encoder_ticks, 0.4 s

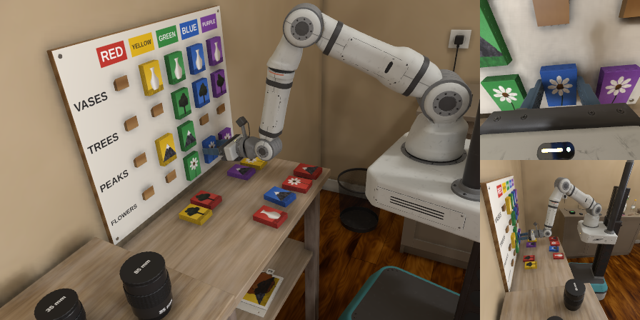R joints -28 56 112 19 -69 -4, 684 262 870, 97 18 -17, 19 -98 0, 55. Torso joints 500. Camera -200 1028 1436, 62 -63 -47, -74 -66 -9
1725,2684,3327,2261,1265,2005,55,500

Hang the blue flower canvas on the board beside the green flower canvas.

1725,2704,3313,2259,1260,2008,54,500
